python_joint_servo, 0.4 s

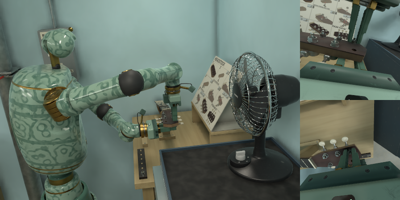R joints 121 36 -115 85 -101 97 26, 554 -228 216, -1 -1 -100, -21 -98 1, 12. L joints 55 -20 -82 66 -24 -81 -69, 545 -224 172, 97 -23 1, -23 -97 0, 23. Torso joints 295. Base. Camera 123 -1350 735, 26 91 -33, 95 -30 -9
right.servo_j([2.113, 0.630, -2.006, 1.491, -1.759, 1.694, 0.459])
right.gripper.move(0.012)
left.servo_j([0.954, -0.352, -1.430, 1.150, -0.421, -1.419, -1.204])
left.gripper.move(0.023)
torso.move(0.295)
base.move(0.000, 0.000, 0.000)

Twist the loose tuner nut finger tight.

right.servo_j([2.075, 0.644, -1.950, 1.495, -1.809, 1.731, 1.418])
right.gripper.move(0.000)
left.servo_j([0.955, -0.352, -1.431, 1.147, -0.426, -1.417, -1.199])
left.gripper.move(0.000)
